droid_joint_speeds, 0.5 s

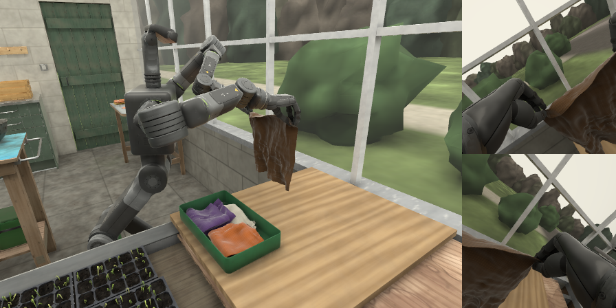R joints 134 75 -118 125 55 -43 55, 503 -270 1133, 49 12 -86, 84 20 50, 0, tips 14 39 125, 21 50 126, 3 49 126, -12 47 122, -28 49 109. L joints 135 2 -102 123 65 -100 134, 397 -45 1135, 52 -1 -85, -83 -22 -51, 0, tips 15 -34 124, 22 -48 125, 4 -46 125, -12 -47 122, -28 -49 109. Torso joints 284. Base. Camera 196 -1177 1379, 9 93 -36, 99 -12 -4

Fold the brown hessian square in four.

[0.05, 0.39, 0.01, 0.19, 0.31, -0.02, -0.49, 1.00, 0.000, 0.000, 0.000, 0.000, 0.000, 0.000, 0.000, 0.000, 0.000, 0.000, 0.000, 0.000, 0.000, 0.000, 0.000, -0.07, -0.26, 0.17, 0.00, 0.23, -0.28, 0.26, 1.00, 0.000, 0.000, 0.000, 0.000, 0.000, 0.000, 0.000, 0.000, 0.000, 0.000, 0.000, 0.000, 0.000, 0.000, 0.000, 0.001, 0.000, 0.000, 0.000]
